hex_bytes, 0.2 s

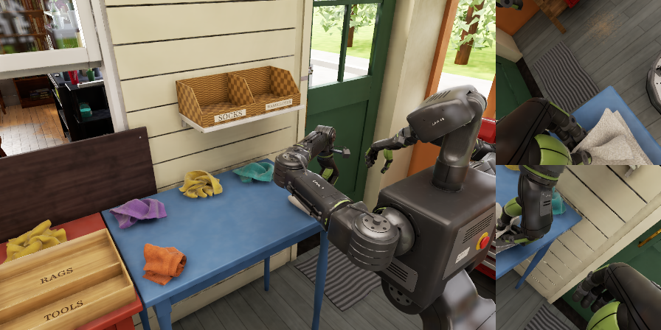R 476 611 1132, -6 100 4, -69 -7 72, 40, tips 15 19 124, 21 74 125, 4 74 125, -12 75 121, -28 76 109. L 268 685 1091, -40 88 -26, -73 -48 -49, 1, tips 16 -39 125, 24 -54 125, 5 -55 125, -12 -49 122, -28 -51 109. Base. Camera 1536, -1 46 89, 100 2 0

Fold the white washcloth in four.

8008008008008008009538008008008008008008008008008008008008008008008077D78617CA7FA7FCFFF800800800800800800800800800800800800800800800800800800
